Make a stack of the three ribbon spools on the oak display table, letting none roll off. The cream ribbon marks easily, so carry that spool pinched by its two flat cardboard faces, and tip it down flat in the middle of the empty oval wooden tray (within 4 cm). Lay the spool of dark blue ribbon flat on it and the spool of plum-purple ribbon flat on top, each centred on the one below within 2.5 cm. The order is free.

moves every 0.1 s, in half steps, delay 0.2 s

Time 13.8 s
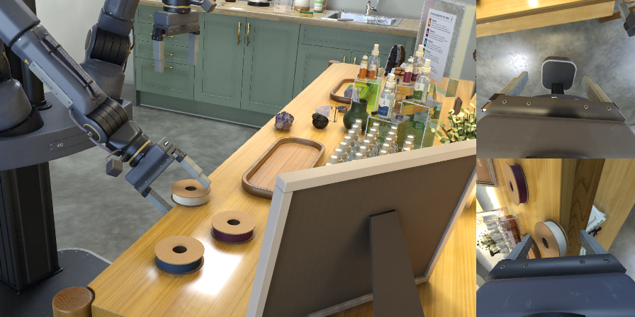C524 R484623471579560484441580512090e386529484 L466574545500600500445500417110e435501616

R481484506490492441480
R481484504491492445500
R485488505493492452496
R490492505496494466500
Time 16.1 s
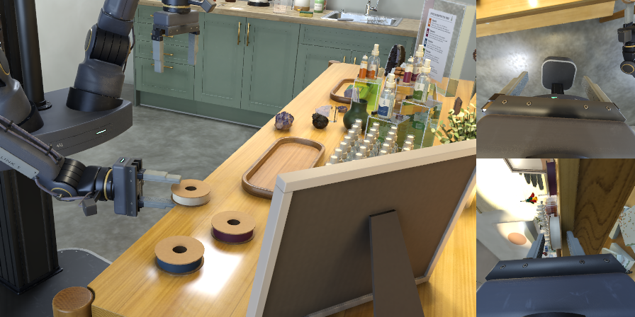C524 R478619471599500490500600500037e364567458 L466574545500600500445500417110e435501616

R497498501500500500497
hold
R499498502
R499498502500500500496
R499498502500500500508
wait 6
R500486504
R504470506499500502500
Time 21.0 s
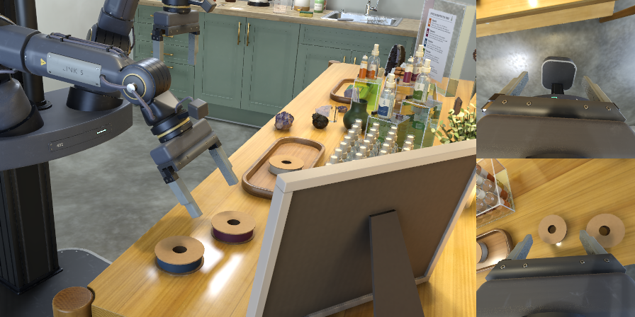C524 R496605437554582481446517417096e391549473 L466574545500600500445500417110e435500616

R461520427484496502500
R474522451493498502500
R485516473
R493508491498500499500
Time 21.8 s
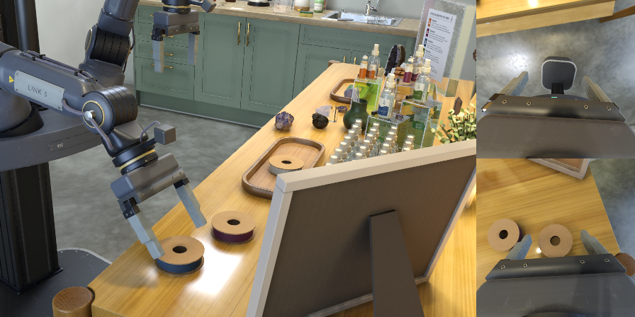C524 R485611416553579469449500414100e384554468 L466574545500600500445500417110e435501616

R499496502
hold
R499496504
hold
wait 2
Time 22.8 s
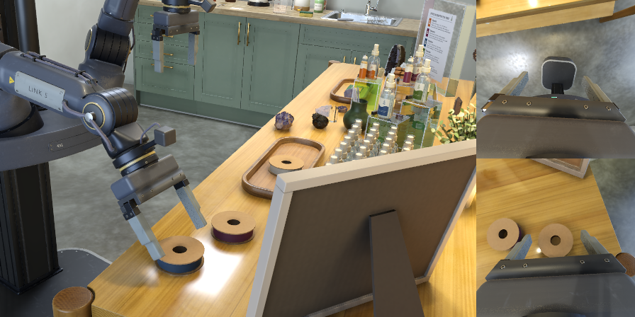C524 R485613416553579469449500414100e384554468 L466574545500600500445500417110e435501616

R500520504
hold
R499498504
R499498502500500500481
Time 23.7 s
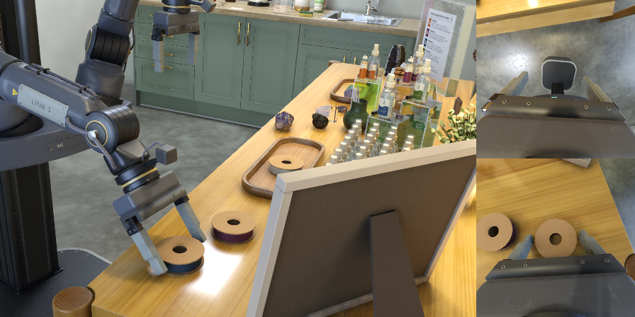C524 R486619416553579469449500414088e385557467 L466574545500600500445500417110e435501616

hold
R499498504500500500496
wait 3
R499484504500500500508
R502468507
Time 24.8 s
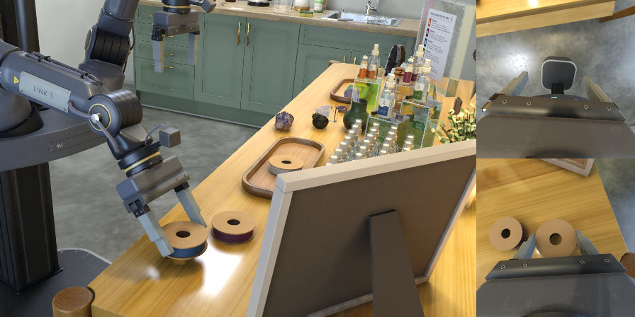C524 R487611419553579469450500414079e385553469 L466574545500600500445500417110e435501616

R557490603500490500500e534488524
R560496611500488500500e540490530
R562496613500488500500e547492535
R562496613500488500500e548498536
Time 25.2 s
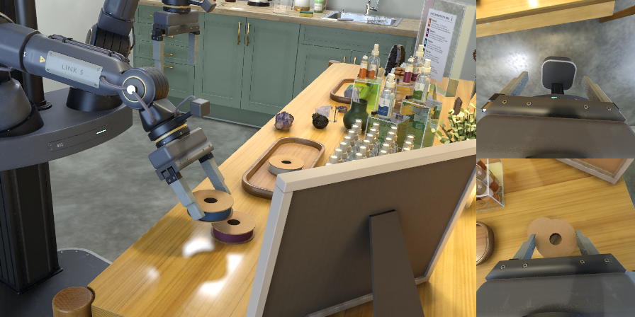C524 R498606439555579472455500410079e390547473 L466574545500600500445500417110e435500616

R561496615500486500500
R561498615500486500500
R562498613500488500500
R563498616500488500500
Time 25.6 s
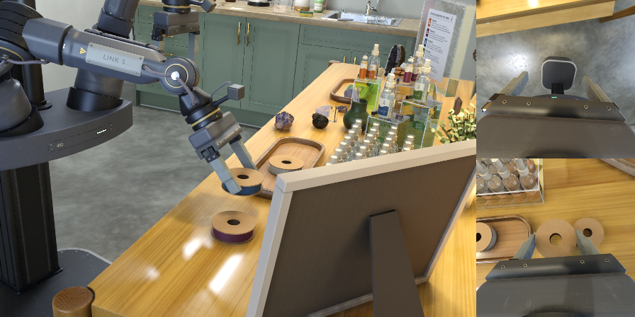C524 R512606463557579478465500407079e400546481 L466574545500600500445500417110e435500616

R562496613500488500500e558522556
R560498613501488498500e557528558
R552504599501490498500e553528559
R543506583498492499500e545528556
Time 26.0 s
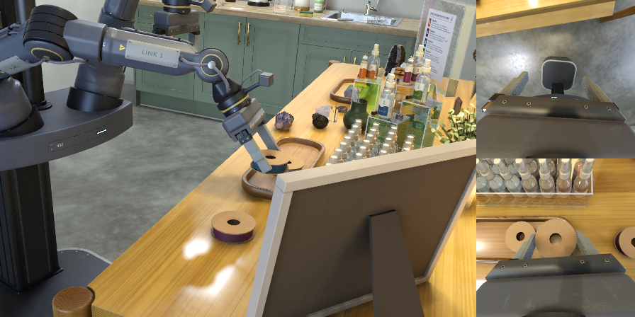C524 R526606488559579483473500404079e412548493 L466574545500600500445500417110e435501616

R531510559
R517510534
R505506515501500498500
hold
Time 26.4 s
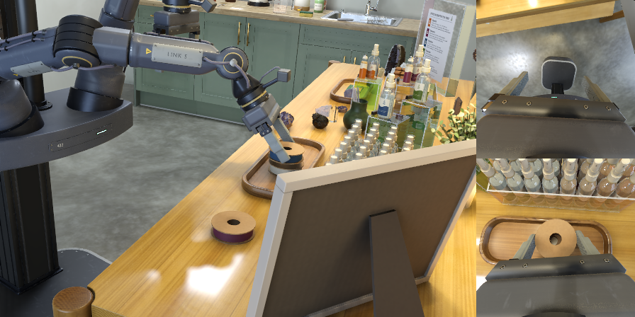C524 R535608505560579486478499403079e421554505 L466574545500600500445500417110e435501616

hold
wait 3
R496498499
hold
R496498499
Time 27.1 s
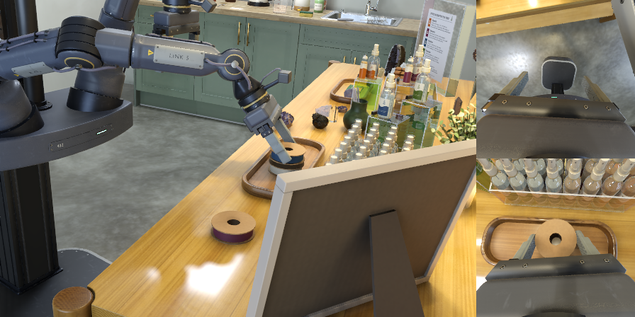C524 R536609506560579486478500403079e422554506 L466574545500600500445500417110e435501616

hold
hold
hold
R497506503
R496512505
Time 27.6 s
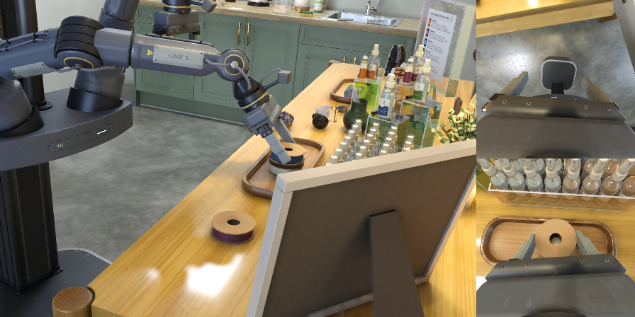C524 R535609505560579486478500403079e422554506 L466574545500600500445500417110e435501616

R497512503
R498506499500500500521
hold
R497498501
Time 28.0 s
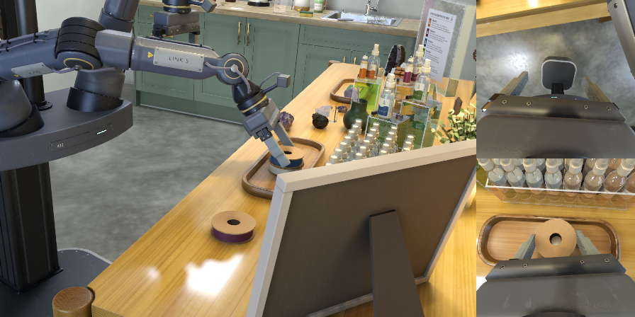C524 R535612506560579486478500402079e422555506 L466574545500600500445500417110e435501616

hold
hold
hold
hold
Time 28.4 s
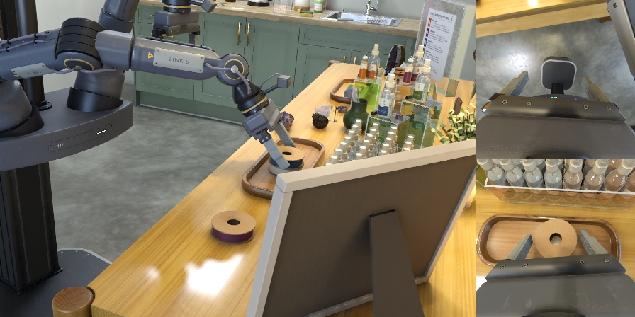C524 R535612506560579486478500403100e422555506 L466574545500600500445500417110e435501616

hold
R493484502
R485470501
R475456493500502500500
R466452476
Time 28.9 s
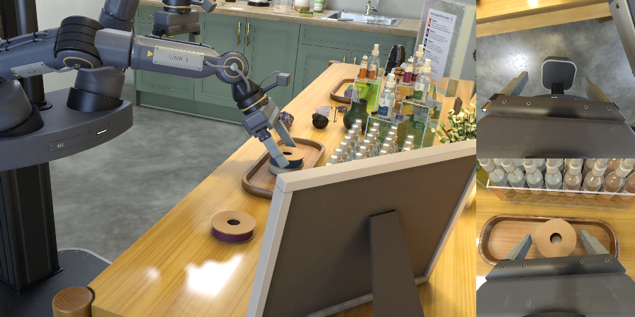C524 R535609506560579486478500403100e422554506 L467574545500600500445500417110e435501616

R461468445500506500500
R460490414501508498500
R459502394501510498500e462500443
R457506383501512498500e460508442
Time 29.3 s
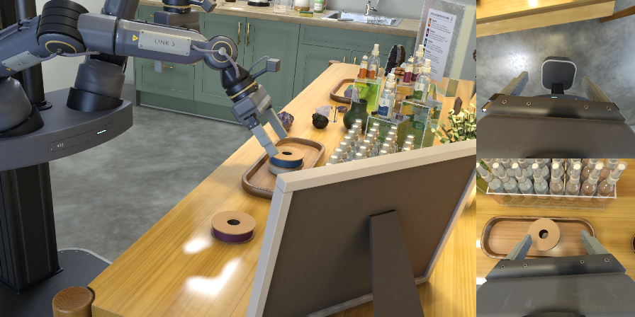C524 R528602497560579484474500403100e416546500 L466574545500600500445500417110e435501616

R455508382499512497500
R455506382499512497500
R455506382498512499500
R456510380500512500500
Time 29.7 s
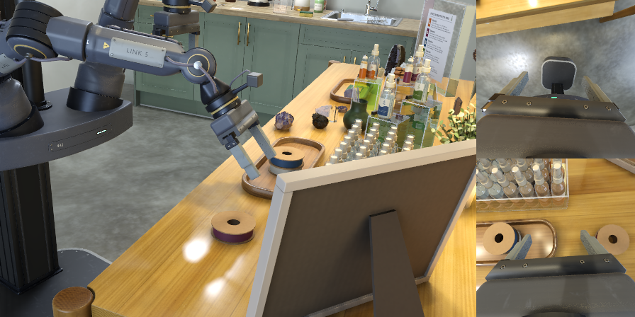C524 R518604471560577479466500406100e407546488 L466574545500600500445500417110e435501616

R461516395501508498500
R464524414499506497500e479532466
R473524441e486530475
R484518468
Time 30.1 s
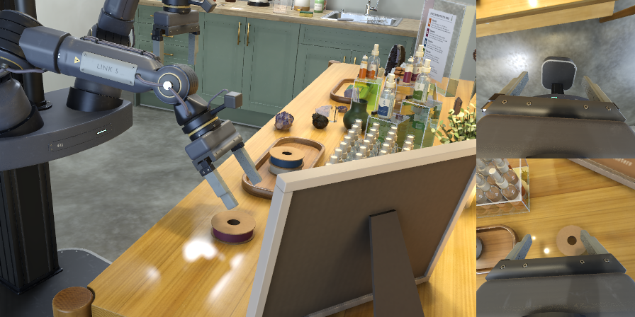C524 R510607446559577474459501409100e400550480 L466574545500600500445500417110e435501616

R494508489
R498500499
hold
hold
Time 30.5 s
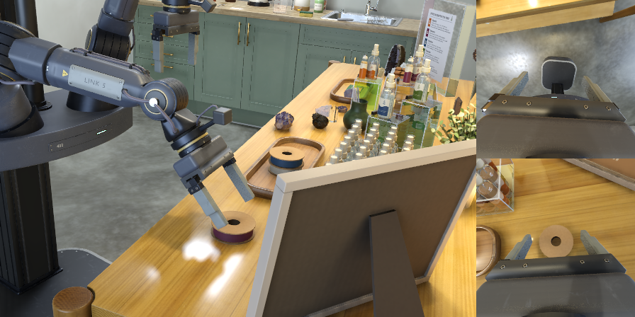C524 R507611440559577474459500409100e397554476 L466574545500600500445500417110e435501616

hold
hold
R499498504
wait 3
R499514502500500500497
R499530502500500500494
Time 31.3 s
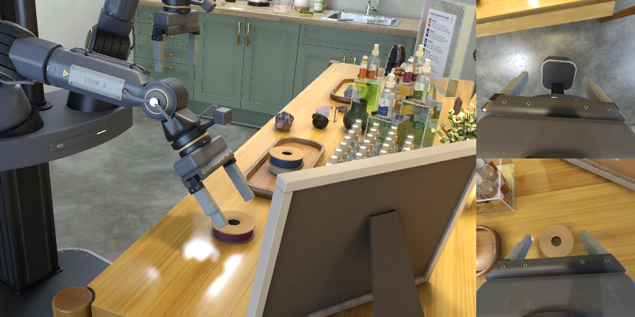C524 R507611440558577473458500409100e398554476 L466574545500600500445500417110e435501616

R499538502
R499536504
R499520504
hold
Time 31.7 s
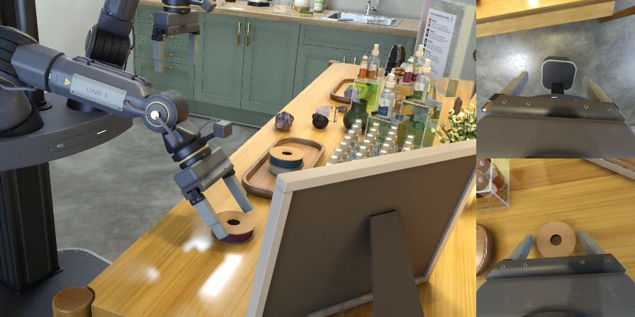C524 R507617440558577474458500409094e398556476 L466574545500600500445500417110e435501616

hold
R499496502500500500482
hold
hold
hold
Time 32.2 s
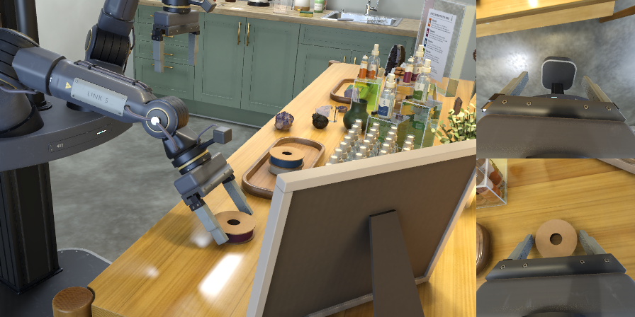C524 R507619440558577474458500409093e399557476 L466574545500600500445500417110e435501616

hold
hold
R499486504
R500470506
R506448519
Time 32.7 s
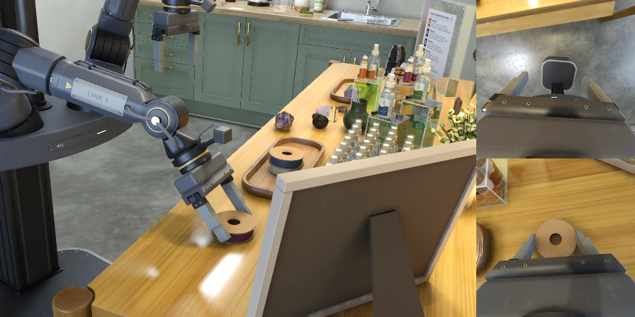C524 R507619440558577474458500409079e399557476 L466574545500600500445500417110e435501616

R512436535498498499500
R524448565498494499500
R537466589500492500500e524486526
R545478607500490500500
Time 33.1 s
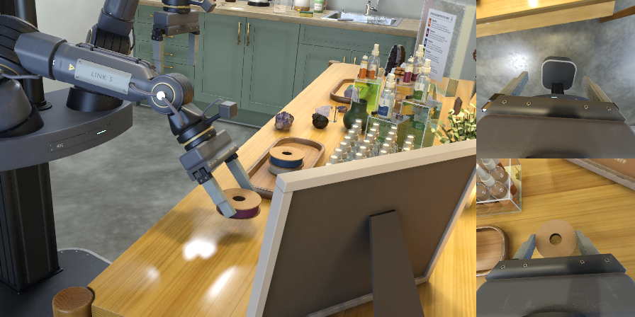C524 R510608446559576474460500409079e399552478 L466574545500600500445500417110e435501616

R547486612500490500500
R549486617500488500500
R548486617500488500500
R546484614501488498500
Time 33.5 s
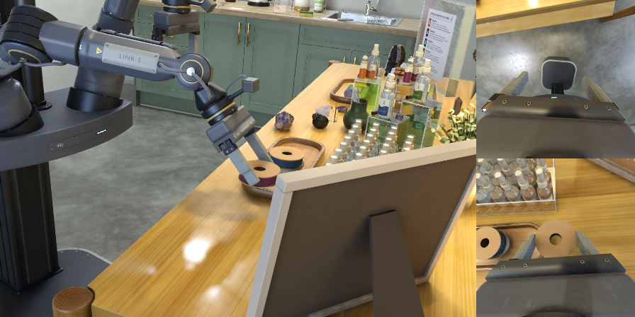C524 R520604469561577478467500406079e405548486 L466574545500600500445500417110e435501616

R545488611500488500500
R542494604500490500500e545520551
R537502589500494500500
R523508558501496498500
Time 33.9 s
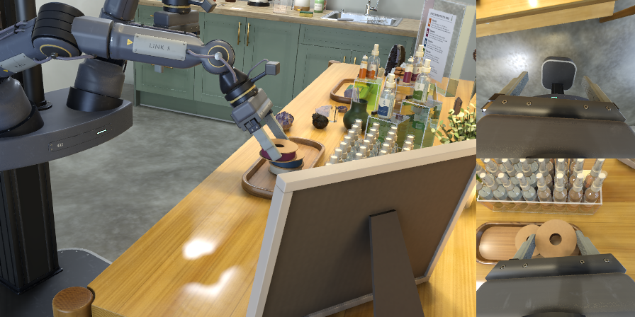C524 R530601494562577484475500403079e415547498 L466574545500600500445500417110e435501616

R511508532
R504504512
hold
hold
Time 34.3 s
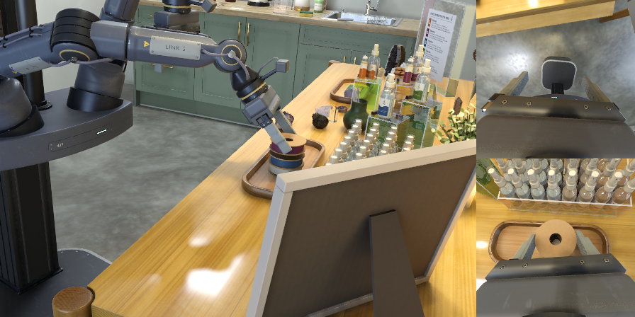C524 R535603505563576486478500402079e420551505 L466574545500600500445500417110e435501616

hold
hold
hold
R496498499
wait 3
R495506502
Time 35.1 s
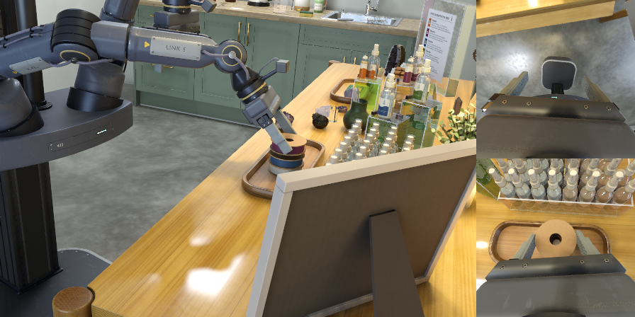C524 R535603505563576486478500402079e421551505 L466574545500600500445500417110e435501616

R495512502499500502500
R497510501
R497506501500500500521
R497502501
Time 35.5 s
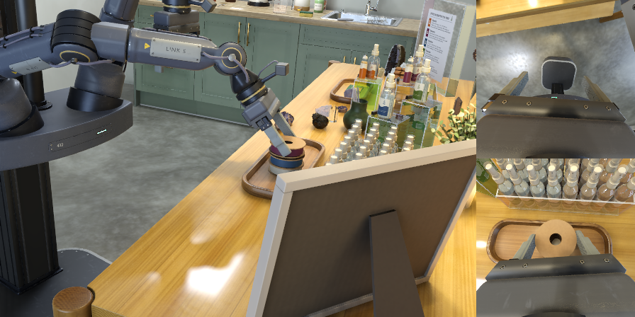C524 R535605505562577486478500402079e421551505 L466574545500600500445500417110e435501616

hold
hold
hold
hold
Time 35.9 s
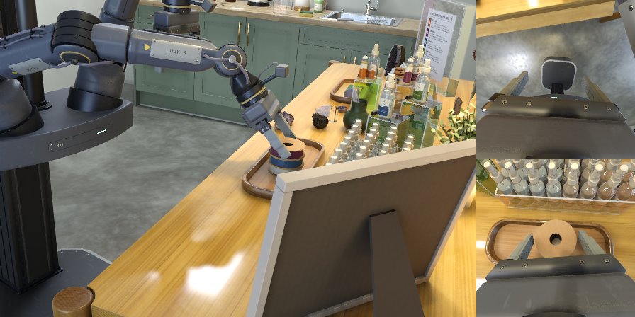C524 R535606506563577486478500403098e421552505 L466574545500600500445500417110e435501616

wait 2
R490490503
R479478505500500500505
R460460508
R444446511500500500509
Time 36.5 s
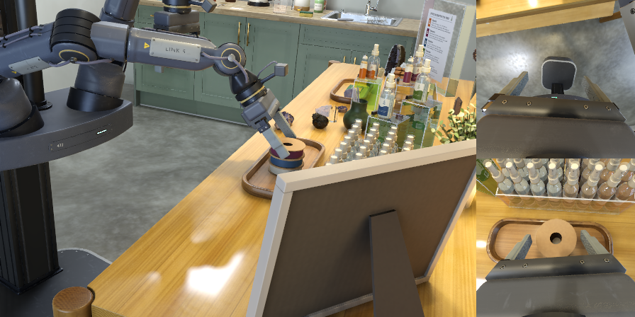C524 R534605506562577486478500402100e420551505 L466574545500600500445500417110e435501616

R439438513
R443444515500500500510
R457458511
R474474507
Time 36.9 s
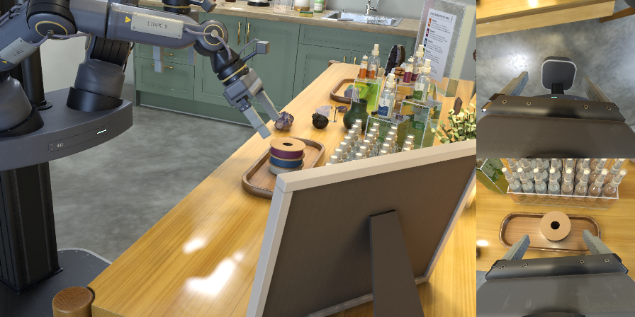C524 R523593508563576485478500403110e411538501 L466574545500600500445500417110e435501616

R488486504
hold
hold
hold
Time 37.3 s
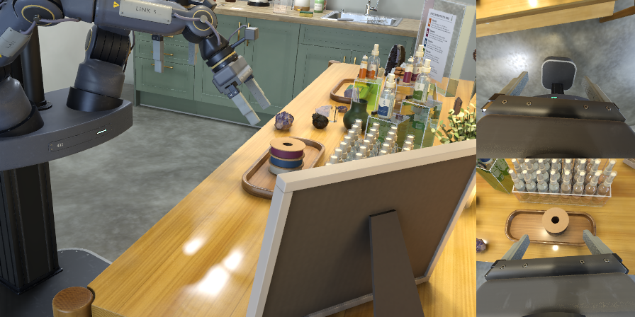C524 R518588509563577485478500403110e406531500 L466574545500600500445500417110e435501616

hold
hold
hold
hold
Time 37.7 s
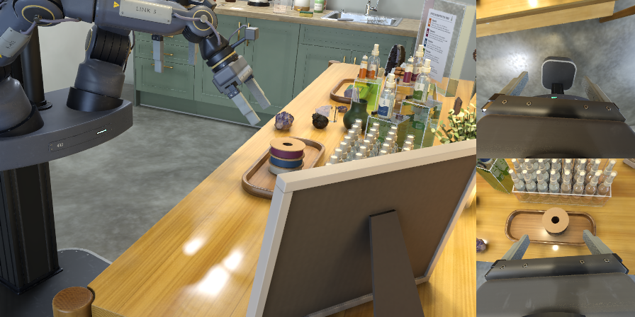C524 R518588509563577485478500403110e406531500 L466574545500600500445500417110e435501616

hold
hold
hold
hold
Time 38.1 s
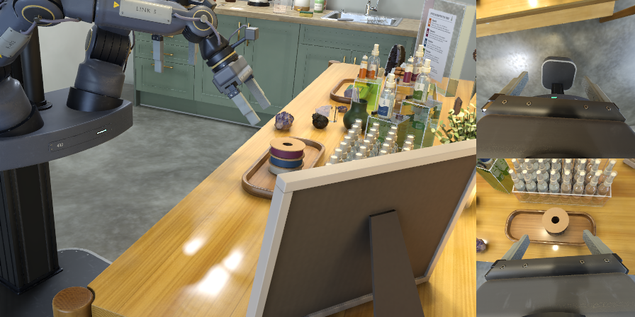C524 R518588509563577485478500403110e406531500 L466574545500600500445500417110e435501616

done
